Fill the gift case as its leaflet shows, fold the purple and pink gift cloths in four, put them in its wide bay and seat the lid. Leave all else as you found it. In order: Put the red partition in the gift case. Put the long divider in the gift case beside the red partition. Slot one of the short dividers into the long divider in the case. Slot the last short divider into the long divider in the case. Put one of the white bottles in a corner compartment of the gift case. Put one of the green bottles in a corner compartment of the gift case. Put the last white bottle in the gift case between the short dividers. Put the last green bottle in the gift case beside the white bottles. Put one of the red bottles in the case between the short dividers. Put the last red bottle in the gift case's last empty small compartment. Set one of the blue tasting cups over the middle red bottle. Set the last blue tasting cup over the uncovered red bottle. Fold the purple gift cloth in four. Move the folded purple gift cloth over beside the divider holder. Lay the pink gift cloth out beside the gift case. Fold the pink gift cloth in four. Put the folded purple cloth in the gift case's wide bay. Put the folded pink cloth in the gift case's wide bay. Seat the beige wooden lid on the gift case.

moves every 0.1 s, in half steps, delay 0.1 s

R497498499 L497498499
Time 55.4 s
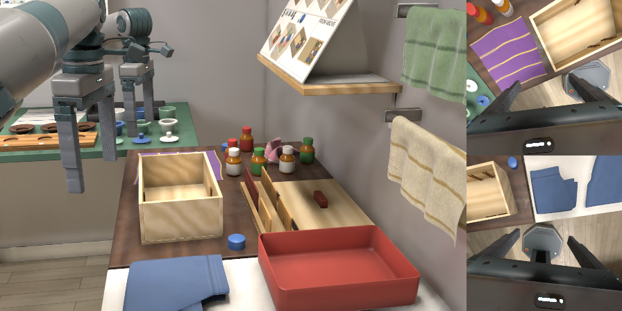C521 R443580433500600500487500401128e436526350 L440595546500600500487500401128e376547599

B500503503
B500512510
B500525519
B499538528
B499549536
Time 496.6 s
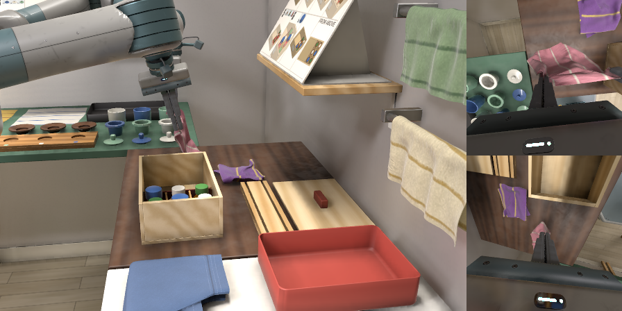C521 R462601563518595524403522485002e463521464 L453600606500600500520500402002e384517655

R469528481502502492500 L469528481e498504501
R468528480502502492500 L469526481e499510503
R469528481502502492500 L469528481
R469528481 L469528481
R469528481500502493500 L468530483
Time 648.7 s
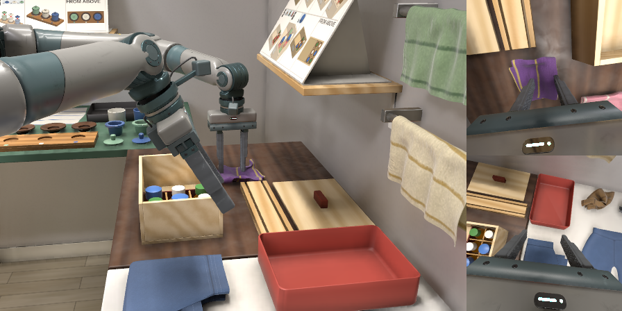C521 R497590433549587510520500402090e417533356 L499631560500600500402500480052e431553611

L497506502
L497516502
L497528502
L498534501
L497532499
L498524501
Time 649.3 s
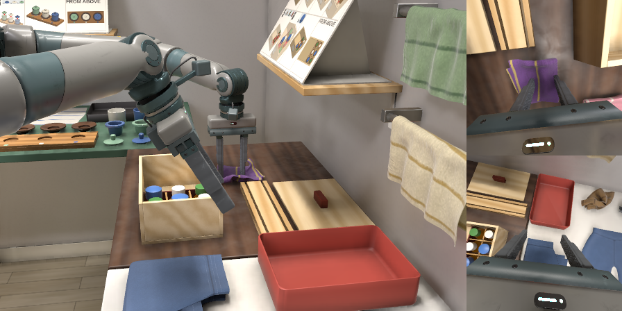C521 R497590433549587510520500402090e417533356 L499635560500600500402500480051e431555611

L498522501
L498516501
L498514501
L498512501
L497510502
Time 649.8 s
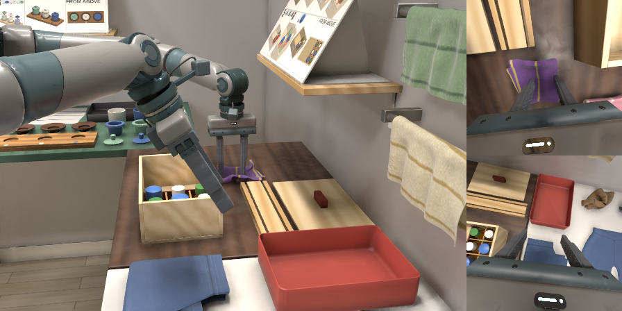C521 R497590433549587510520500402090e417533356 L499635560500600500402500480051e431556610

hold
L497508499
hold
hold
L498508501498500501496
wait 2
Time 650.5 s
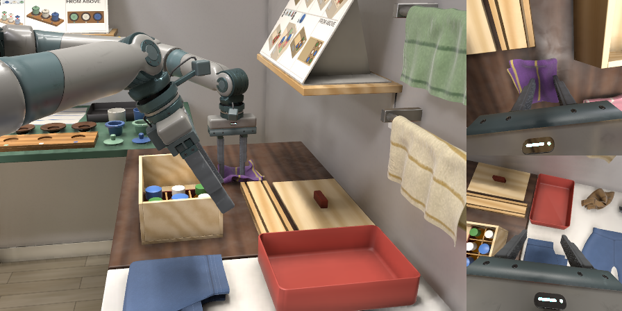C521 R497590433549587510520500402090e417533356 L499635560500600500402500480048e431556610

hold
L496510500500500500497
hold
L496508500
hold
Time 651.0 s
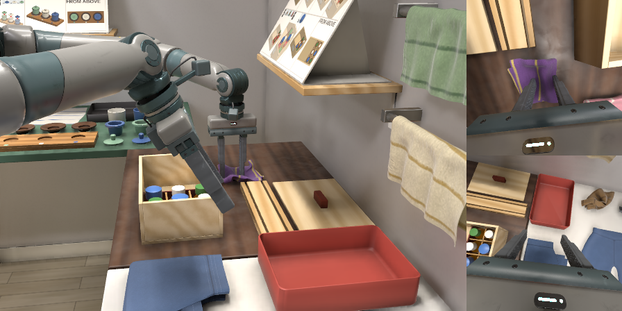C521 R497590433549587510520500402090e417533356 L500635560500600500402500480045e431556610

hold
L496510500
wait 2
L496508500498500501496
hold
L497510502
hold
L497510502500502500496
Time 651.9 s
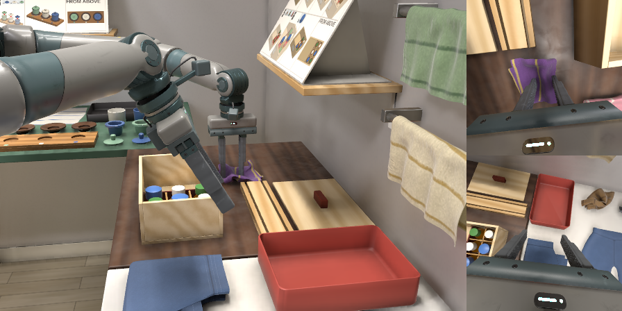C521 R497590433549587510520500402090e417533356 L500635560500600500402500480041e431556610

hold
hold
hold
L496510500500500500497
hold
L496510500500500500497
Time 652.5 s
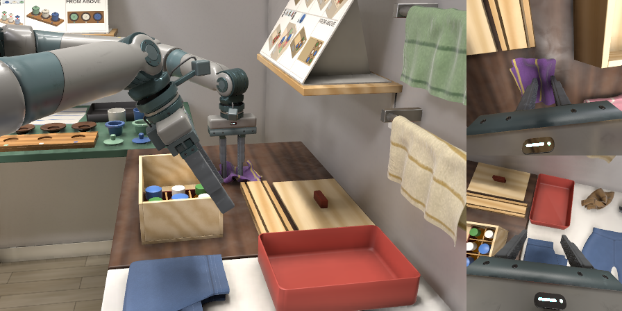C521 R497590433549587510520500402090e417533356 L500635560501600500402501481035e431556610

hold
L497508502498500501497
hold
L497510502498500501497
hold
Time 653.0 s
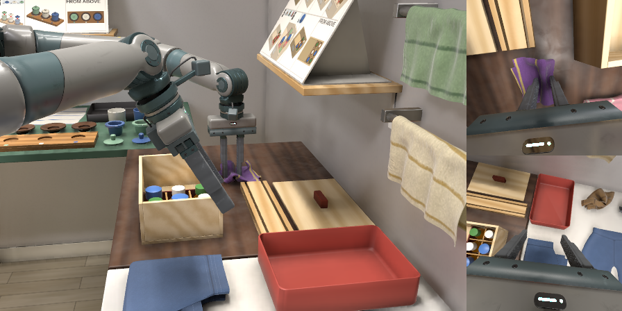C521 R497590433549587510520500402090e417533356 L499635560501600500402501481030e431556611

L497510502500500500497
hold
hold
hold
L497510502500500500496
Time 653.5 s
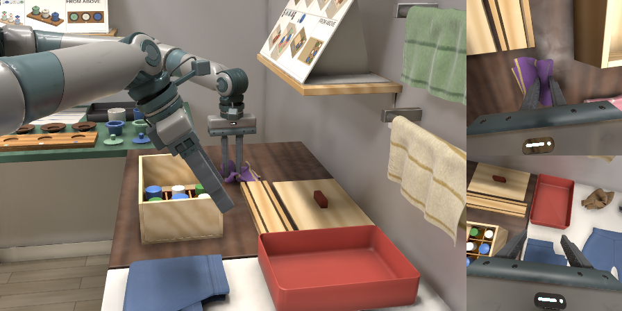C521 R497590433549587510520500402090e417533356 L500635560501600500402501481025e431556611

hold
hold
hold
L497508502500500500496
hold
L497510502
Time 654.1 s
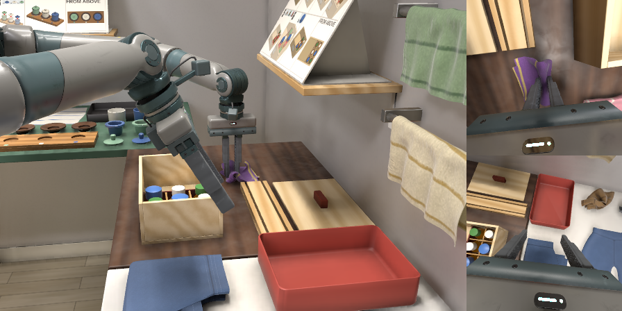C521 R497590433549587510520500402090e417533356 L499634560501600500402501481018e431556611

hold
L497510502498500501496
hold
hold
L497510502500500500500
L497510502500500500495
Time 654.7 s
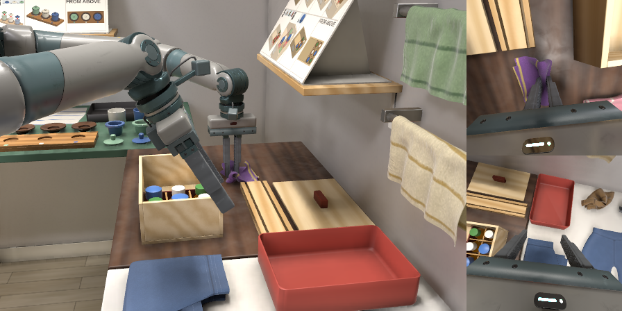C521 R497590433549587510520500402090e417533356 L499634560500600500402500481015e431556611

hold
L497508502
hold
L497508502500500500497
L497510502
hold
